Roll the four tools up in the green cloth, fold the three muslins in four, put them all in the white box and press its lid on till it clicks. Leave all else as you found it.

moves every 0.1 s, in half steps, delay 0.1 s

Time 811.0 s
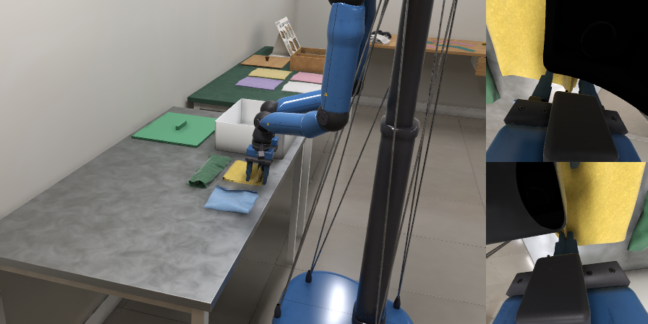C523 R528704715491599495403492522004e608620732 L522705688493600502597508478052e575620629

hold
hold
L500506500500500502493
hold
R500500500
hold
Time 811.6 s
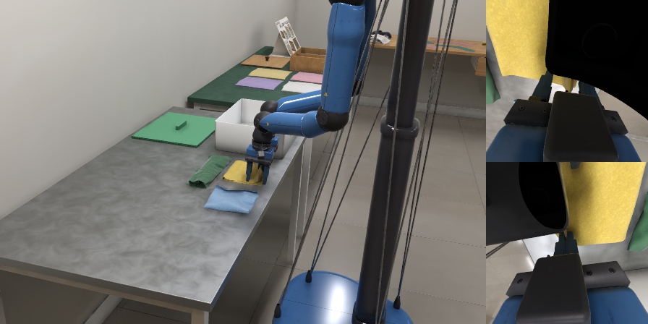C523 R528704715491599495403492522004e608620732 L523705688493600501597507478048e575620629

hold
hold
L494506501502500502492
R500500500
hold
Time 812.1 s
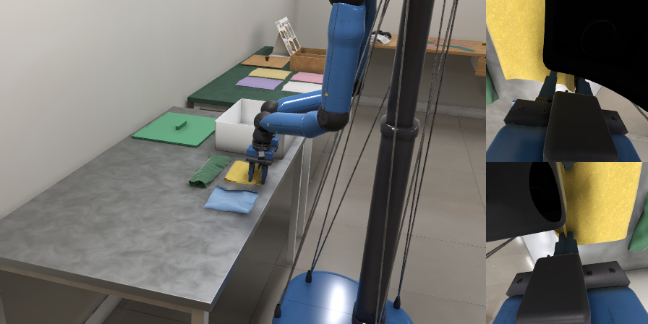C523 R528703715491599495403492522004e608620732 L523705688494600502597507478039e575620629

hold
L496506501500500502491
hold
R500502500
hold
